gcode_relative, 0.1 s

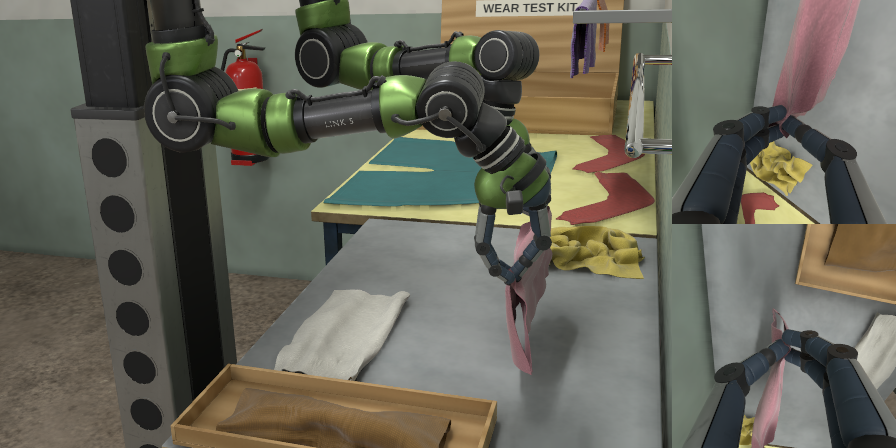R 512 -196 984, 3 0 -100, -97 -26 -3, 0, tips 0 -4 145, 12 7 145, -12 6 146. L 512 58 985, 49 0 -87, -87 -14 -48, 0, tips 0 7 145, 12 -6 146, -12 -5 146. Base. Camera 632 -1183 1405, -32 89 -34, 95 32 -5

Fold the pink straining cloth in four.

T2 G91 G1 X0.0 Y0.0 Z0.0 A0.0 B0.0 C0.0 S0.2
